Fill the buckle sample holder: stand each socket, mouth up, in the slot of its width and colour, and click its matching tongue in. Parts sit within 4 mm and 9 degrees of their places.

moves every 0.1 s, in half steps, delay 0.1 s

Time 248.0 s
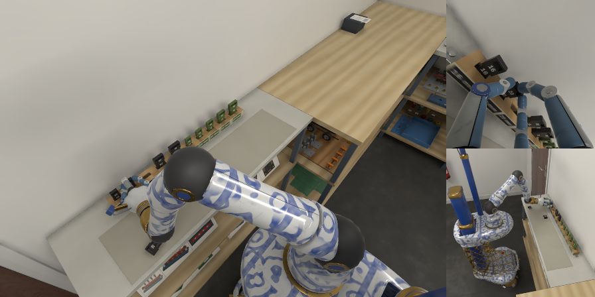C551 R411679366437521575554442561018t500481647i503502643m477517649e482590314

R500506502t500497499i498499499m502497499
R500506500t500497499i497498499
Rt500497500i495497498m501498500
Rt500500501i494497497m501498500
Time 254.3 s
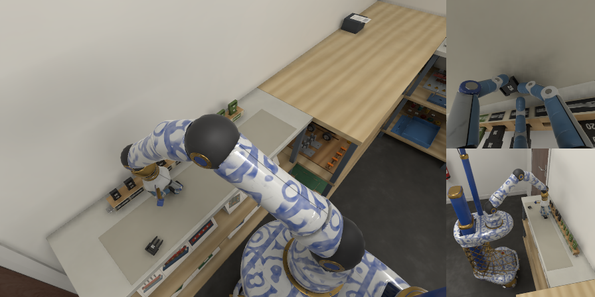C551 R443693365514598515403510522028t500468646i502502643m473516647e491581325

R500512500
R500512500
R500510500
R500508500
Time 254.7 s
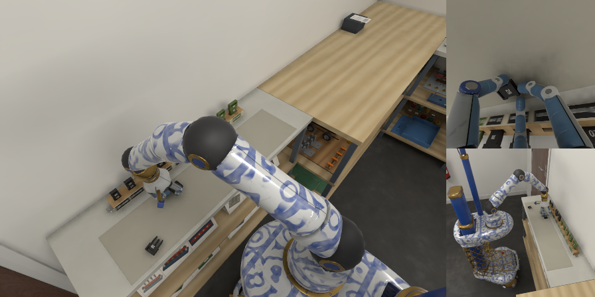C551 R443695365514598515403510522028t500468646i502502643m473516647e491582325

hold
hold
Rt500503500m499501500
Rt500505501m503499501
hold
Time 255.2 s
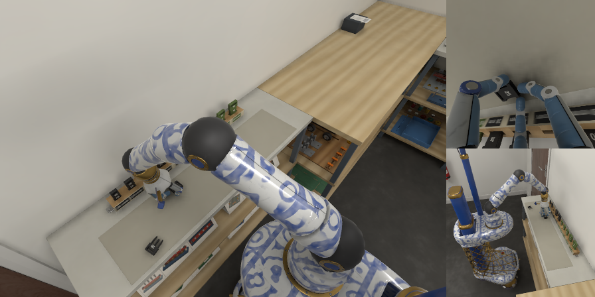C551 R443696365514598515403510522026t500471647i502502643m473515646e490582325

Rt500505500
R502502500m503499501
Rt500504499m504499500
Rt500504499m505498500
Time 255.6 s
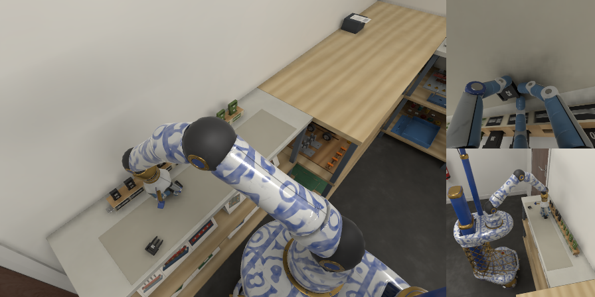C551 R443696365513598516403510522023t500474647i502502643m474516648e490582325

R500504500500500498500t500505499m506497499
Rt500505498m506496498
Rm506495498
Rt500504498
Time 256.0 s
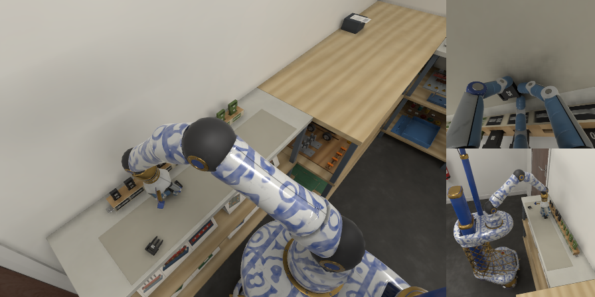C551 R443696365514598516403510522021t500476647i502502643m474515648e490582325

Rt500503498
R500500500498502502500
R500484500501506510500t500503499
R498464502503514522500
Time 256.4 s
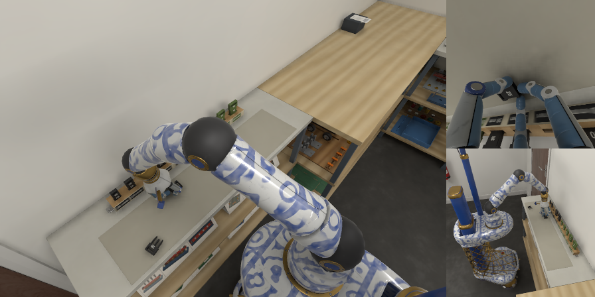C551 R443695365511598516403507524021t500475646i502502643m475516648e491581325

R495456505503528538500t500503500
R491460507503542552500t500504500
R489464508503552562500m505495498
R489468508501554564500t500505499
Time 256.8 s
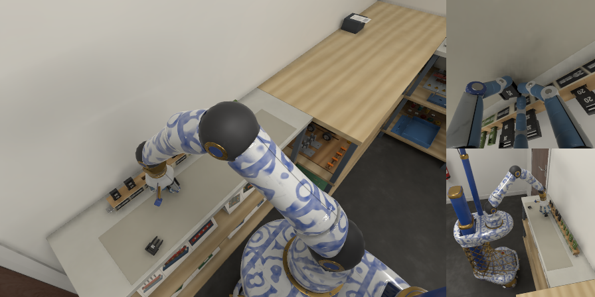C551 R440686366483596520416475549021t500475647i502502643m476515648e501569322

R485472510499556567500t500506499
R483474510499556567500
R481476509498554569500
R479478509498552569500
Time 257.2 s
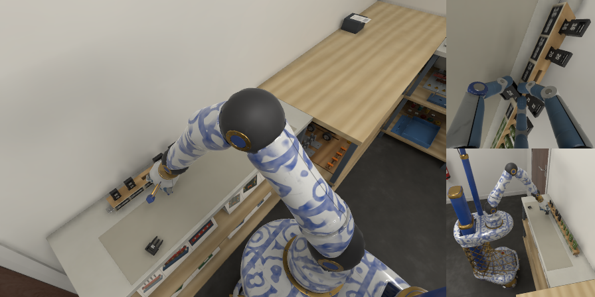C551 R437681369454583532455447572021t500476648i502501643m477516648e507565321

R478480513498550569500e493514523
R476484514500546569500
R472488514500540569500
R468492517501536566500
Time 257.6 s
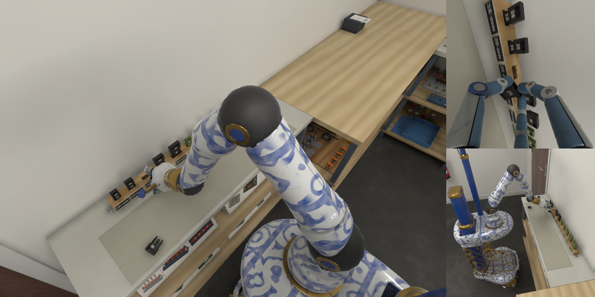C551 R431675373433551554518441578021t500476648i502501643m477516648e505569327

R468500519503530562500
R470506518505522552500
R474512518505514536500
R476516516503508520500
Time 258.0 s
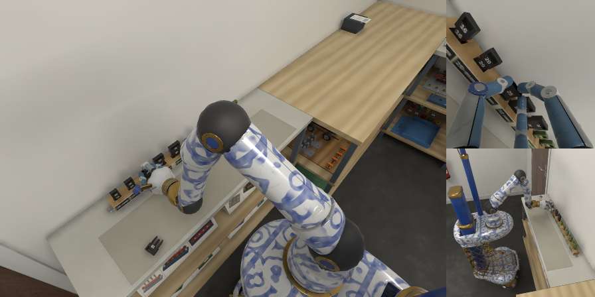C551 R425675378430525567551451571021t500476648i502501643m477516648e494582333

R485512508501504510500
hold
R500500500
hold
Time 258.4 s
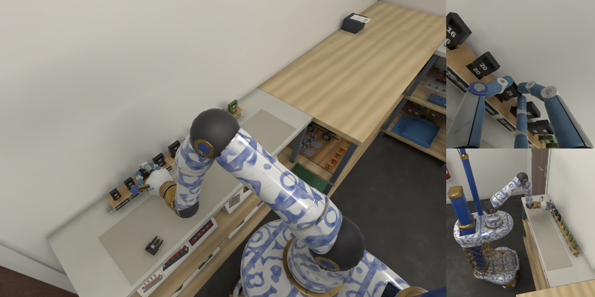C551 R423677379430521569555453570021t500476648i502501643m477516648e492585334

hold
R500500500492500501500
R502500500486500504500
R502502502488500504500
R500508502
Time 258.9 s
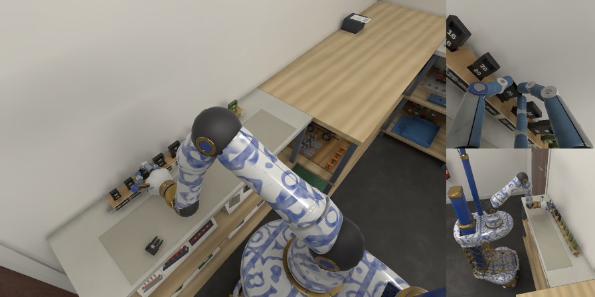C551 R424677379430524567555458572021t500476648i502501643m477516648e494584335

R500508502
R502504502
R504502501
R502504500
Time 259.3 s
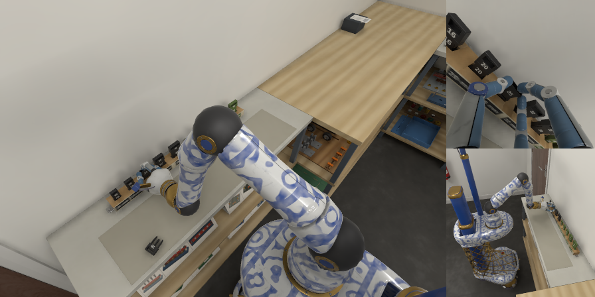C551 R424678379430524567555459573021t500476648i502501643m477516648e494585336

R498508498503500495500
R495508497507500493500
R495510495509500493500
R497510496507500493500
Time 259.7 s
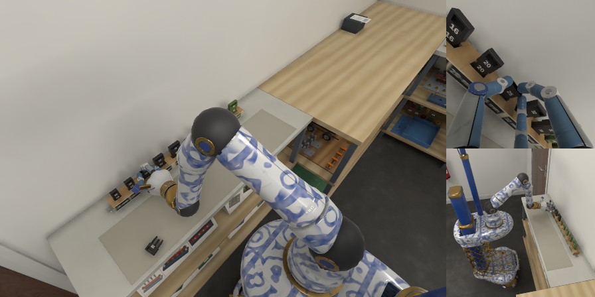C551 R423680379430525567554456572021t500476648i502501643m477516648e492586335

R498510498505500493500
R498508498
R500508498
R500504500
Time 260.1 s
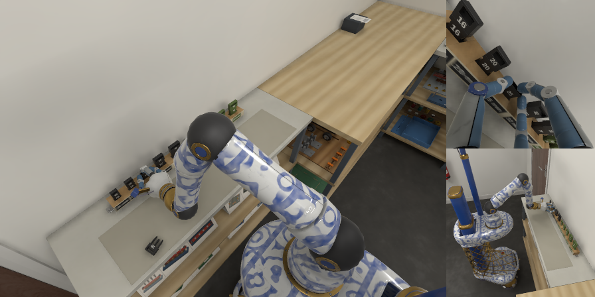C551 R423682378431525568552451570021t500476648i502501643m477516648e490588334

hold
hold
Rt500495500m498501500
Rt500497499m497502500
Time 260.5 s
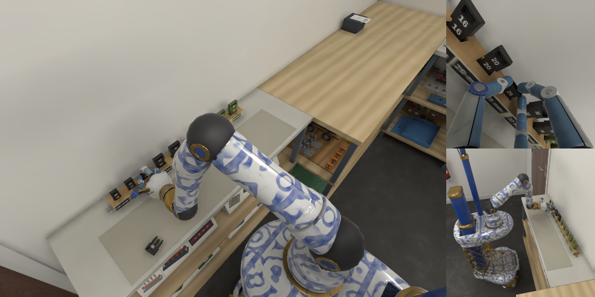C551 R423682378432525568552451570021t500476648i502501643m476516648e490588334

Rt500497499m496502500
Rt500496499
Rt500495500m499499500
Rt500495500m500498499
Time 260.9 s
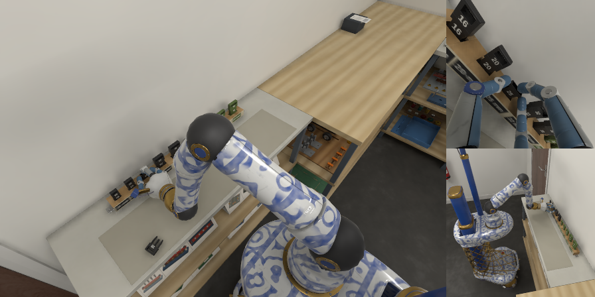C551 R423682378432525568552451570027t500471647i502501643m473518648e490588334

Rt500498500m500498499
hold
hold
R514494482499496496500
R525486462496490488500
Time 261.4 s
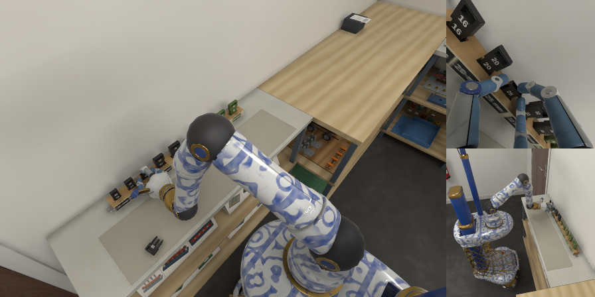C551 R423682378432525568552451570028t500467647i502501643m473516647e490588334

R529482437494478473500
R529486421491466455500
R526494413492456447500
R520498412494450442500
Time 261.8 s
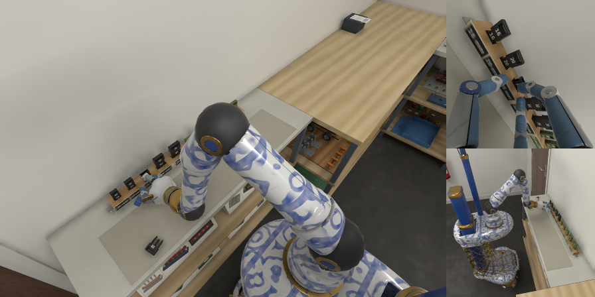C551 R428680366428541557532446578028t500467647i502501643m473516647e497576329

R514500417498448442500
R512502417500446443500
R509504420502444443500
R505506422504444443500
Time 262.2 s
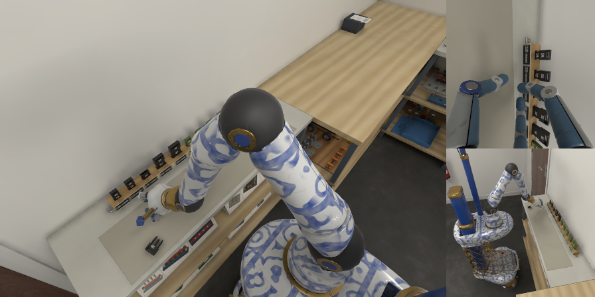C551 R432681345437573527473446580028t500467647i502501643m473516647e509563318

R501506425506444445500
R500508427508442444500
R501510433510442444500
R499512436512442446500
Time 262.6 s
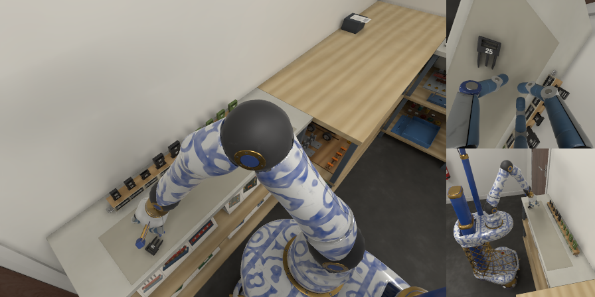C551 R433684329463592510426464556028t500467647i502501643m473516647e505563307

R497512440515446447500
R498514444517448447500e447540467
R497516452516454453500e448544473
R497520462515462462500
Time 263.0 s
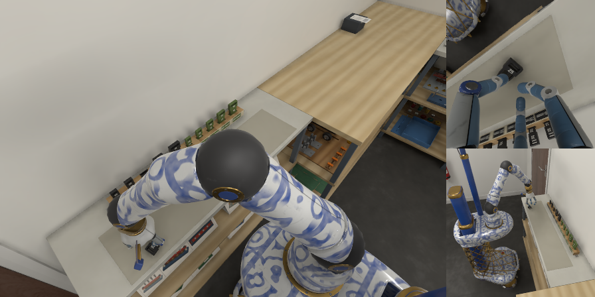C551 R433687316495599512402493519028t500467647i502501643m473516647e495570300

R498522472510476472500
R499520482505486481500
R501514492
hold
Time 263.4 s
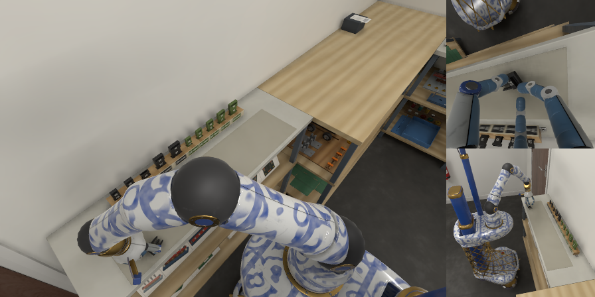C551 R434691312510598518401510504028t500467647i502501643m473516647e490576297

hold
hold
hold
R502502498
R503506495
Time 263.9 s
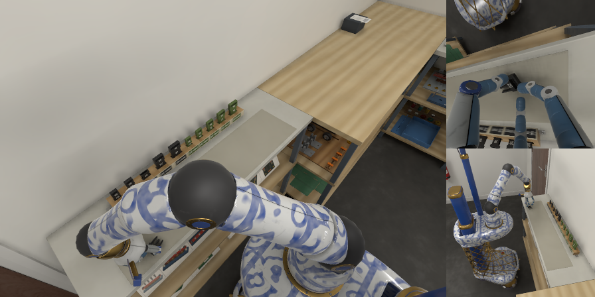C551 R434692311511598518401511503028t500467647i502501643m473516647e489577297

R503510495
R502512500
R502512502
R502512500
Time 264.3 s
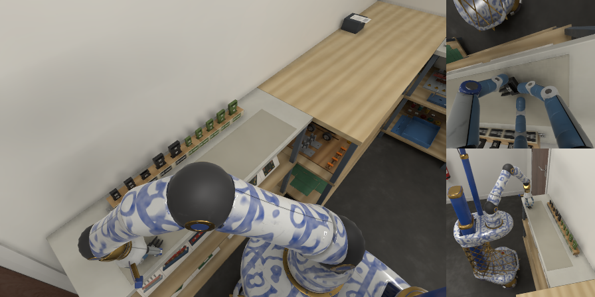C551 R434694311511598518401511503028t500467647i502501643m473516647e488578297

R500510500
R500508500
R500504500
R500502500
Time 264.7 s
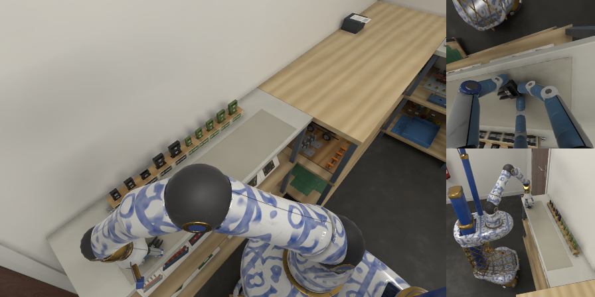C551 R434696311511598518401511503028t500467647i502501643m473516647e487579297

hold
Rm499500500
hold
Rt500506500m503498500
Rm503499501
Rt500506500
hold
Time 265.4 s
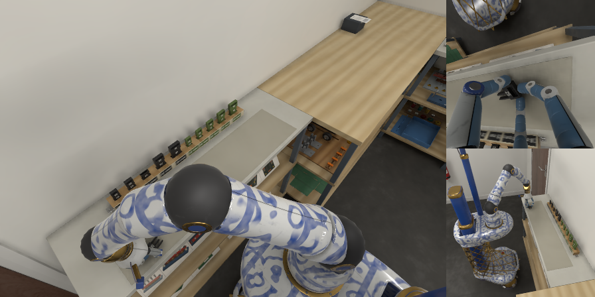C551 R434696311511598518401510503024t500473647i502501643m473515647e487579297

Rt500503500
Rt500504499
Rt500505499
Rt500505498
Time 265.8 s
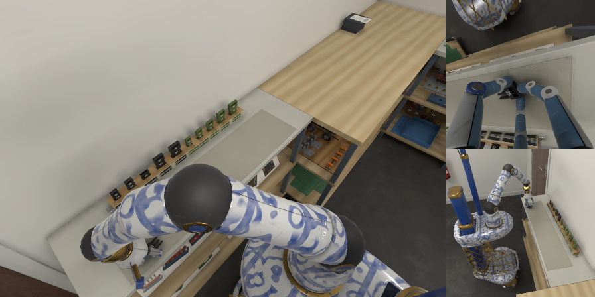C551 R434696311511598518401510503023t500475647i502501643m473515648e487579297

hold
Rt500503498
Rt500501499
Rt500500499
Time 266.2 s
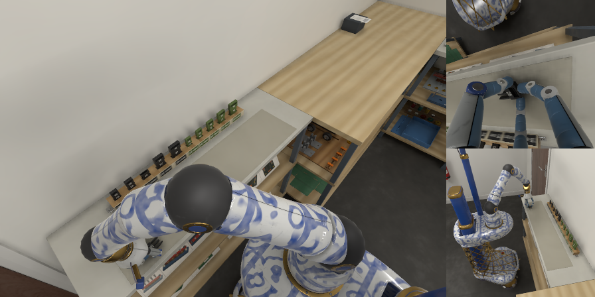C551 R434696311511598518401510503022t500476646i502501643m473516648e487579297

Rt500499500
R501492504499504504500
R500474514496512513500t500500501
R498458531494524525500t500501501
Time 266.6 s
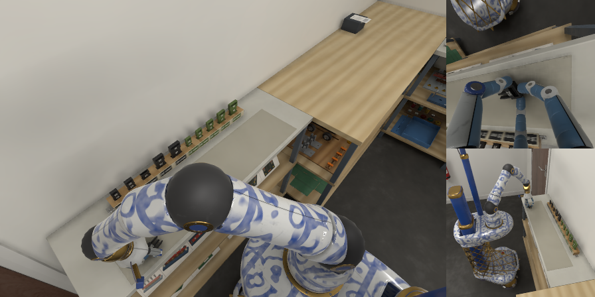C551 R434694312507598517400506507023t500474646i502501643m474516648e490576298

R499452549490538540500t500502501
R499454561485550553500t500504500
R500458569484558559500t500504499
R496462573486560559500t500504498
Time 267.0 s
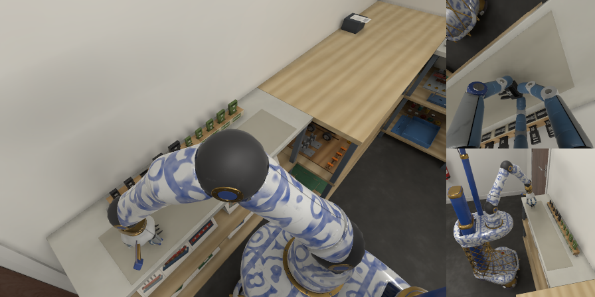C551 R433684324477597511412475541022t500476648i502501643m474516648e502564304

R495464578488562560500t500501498
R493466580491562562500
R494468584495562561500
R490470588497560563500
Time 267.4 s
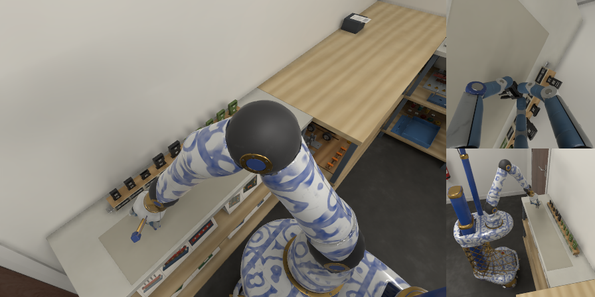C551 R431676341445580523456449574022t500476646i502501643m474517648e510560310

R487470591501560564500
R485472595503558566500
R481476594510554567500
R477482592511548565500
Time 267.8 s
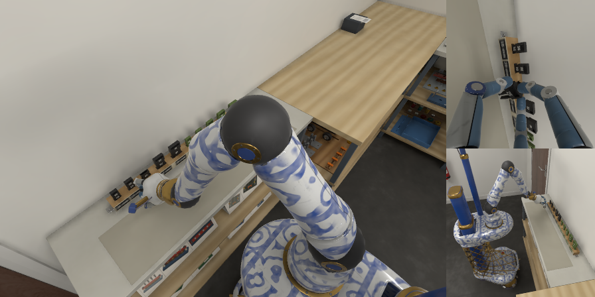C551 R428669362430549552516441579022t500476646i502501643m474517648e505565316

R475490580512540557500
R477498564512530543500e437566513
R480506543510518525500
R485508522506508513500
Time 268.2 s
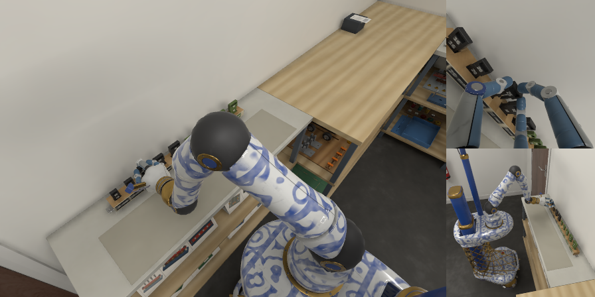C551 R424667377432523570550445567022t500476646i502501643m474517648e493576319

R491506509503504506500
R496504501
hold
hold
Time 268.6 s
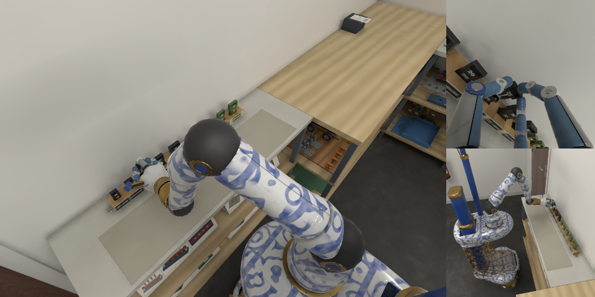C551 R423668378433521571553446565022t500476646i502501643m474517648e491579320

hold
Rt500499501m505495498
hold
Rt500500501m505495498
hold
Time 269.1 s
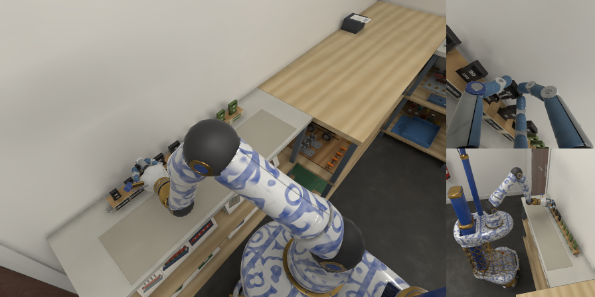C551 R423668378433521571553446565022t500473647i502501643m476515647e491579320

Rt500504499
Rt500507498
Rt500508497
hold
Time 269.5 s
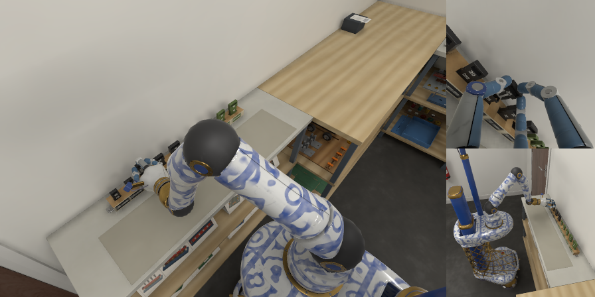C551 R423668378433521571553446565021t500475647i502501643m476515647e491579320

hold
R500500502496498501500
R503502504489494506500
R505506505487494506500
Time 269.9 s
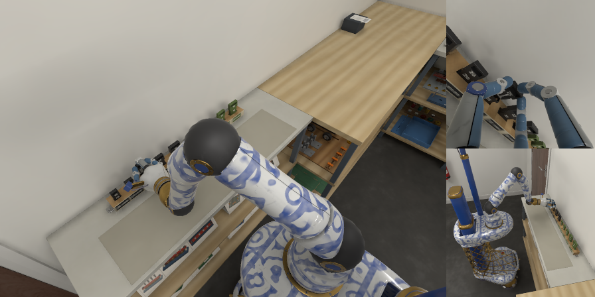C551 R422668378432522570553448567021t500476646i502501643m475516647e492579320

R503508504
R500510500
R500510500498500500500
R500510500
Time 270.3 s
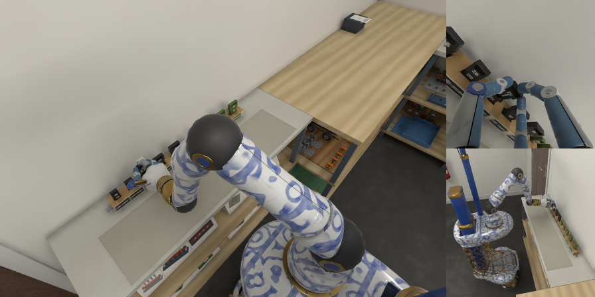C551 R423670378430524568552452570021t500476646i502501643m475516647e492579323

R500510500
R500512500
R502512500
R502512500
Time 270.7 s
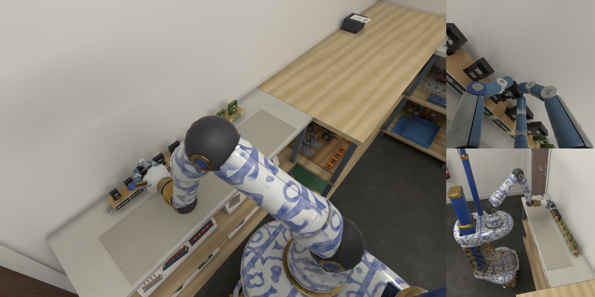C551 R423673379430524568552453571021t500476646i502501643m475516647e491581324

R500512500
R500512500
R500512500
R500510500
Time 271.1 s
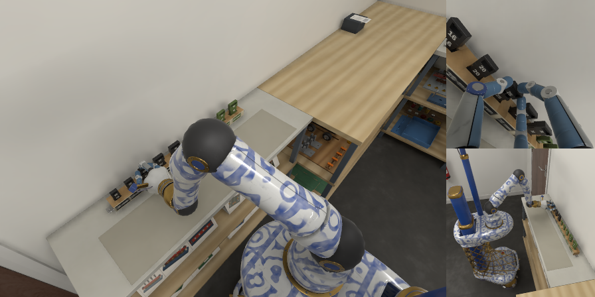C551 R423676378430524568552453571021t500476646i502501643m475516647e490583324

R500508500
R500508500
R500506500
R500506500
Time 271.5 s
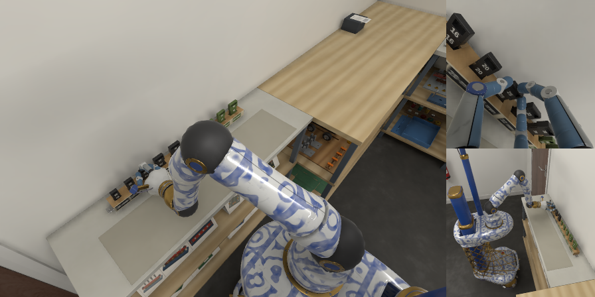C551 R423677378430524568553453571021t500476646i502501643m476517647e489584325

R500506502t500498500
R500508502t500497501
R502508500t500496501
R500506500
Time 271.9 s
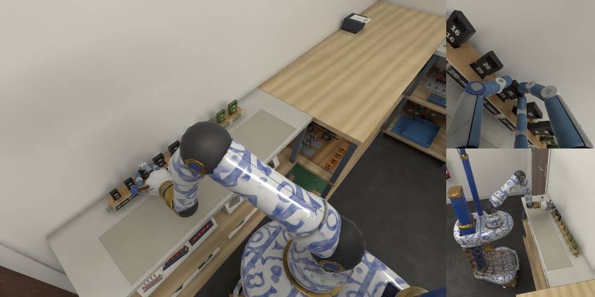C551 R423678379430524568553453571023t500473647i504501643m478516647e488585325

R500506500t500501500i498499499
R500506500t500505499i496499498
hold
Rt500502499i497500499
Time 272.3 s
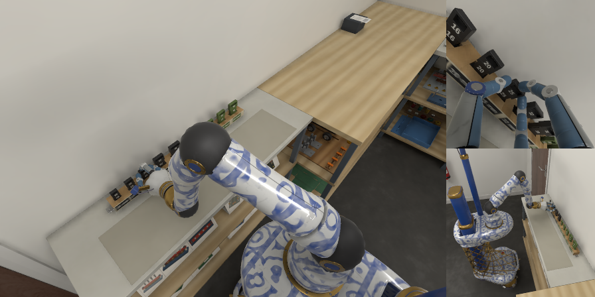C551 R423678379430523568553453571023t500474647i505502644m478516647e488585325

R500500500t500503499i497499499
Rt500504498
Rt500506497
Rt500507497
Rt500508497
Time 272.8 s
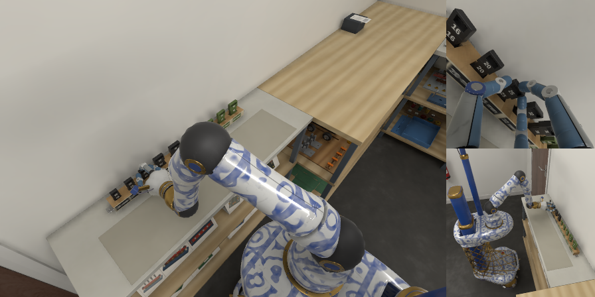C551 R423678379430524568552453571022t500474647i505502644m478516647e488585325

Rt500508498
Rt500497499i496498498m496502500
Ri494497497
Ri494497496m497501499
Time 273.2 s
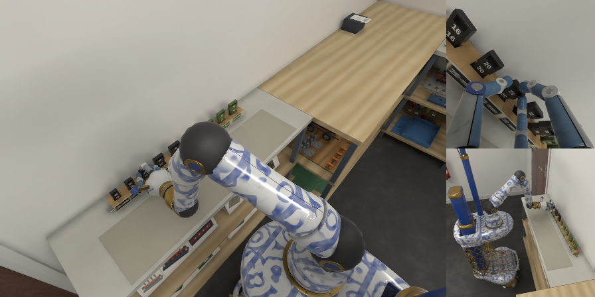C551 R423678379430524568552453571024t500474646i504502644m476517647e488585325

Rt500494500i494497496m498501500
Rt500496501i494497496m499500500
Rt500498501m500500501
Rm501500500
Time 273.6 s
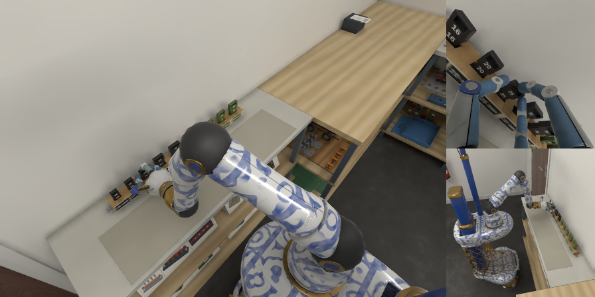C551 R423678379430524568553453571028t500469646i503502643m474518647e488585325

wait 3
R514484488497500496500
R529460474495500493500
R539426462492500485500
R544404457485502478500m499499500
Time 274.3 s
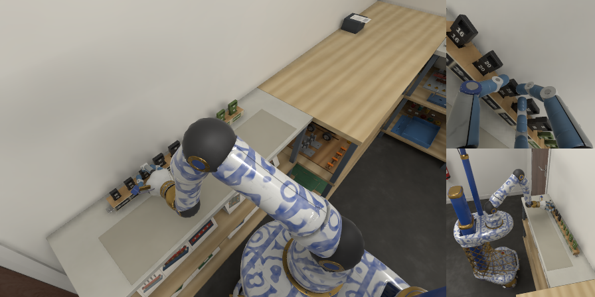C551 R426675376431527567551453572026t500469646i499500640m474518647e492580323

R541402462483502478500t500499500m498498500
R532416469482500484500
R521438479484500490500
R516458486489500494500
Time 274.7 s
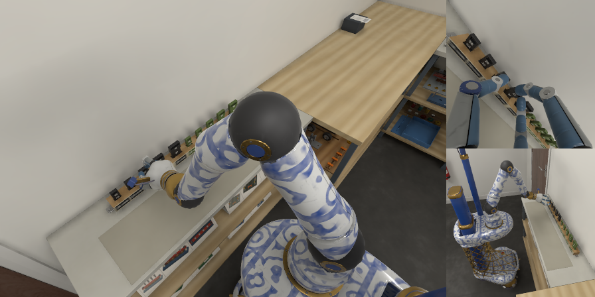C551 R434655368436544563545455577028t500468646i498499640m473516647e517557311

R507480493
R502492498498500498500
hold
hold
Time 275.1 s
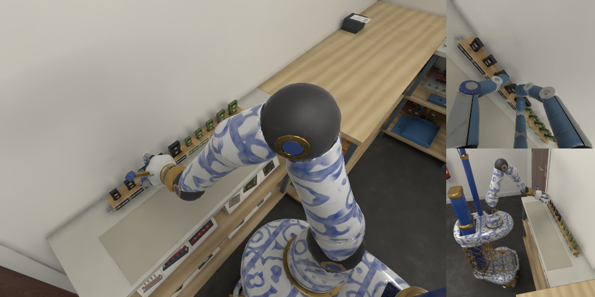C551 R436651366437548561544457579028t500468646i498499640m473516647e521555310

Rt500503500i515508505m502498500
Rt500497500i532518507m497501500
Rt500491500i535520506m492504500
R500500500t500485500i530517503m487508500
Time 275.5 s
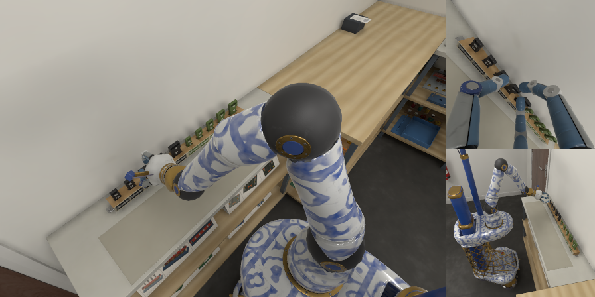C551 R436651366437548561544457579040t500467647i517510646m472516647e521555310

Rt500483500i522513500m485509500
Rt500483500i518510500m484509500
Rt500483500i517510500m484509500
Rt500482500i516509500m484509500
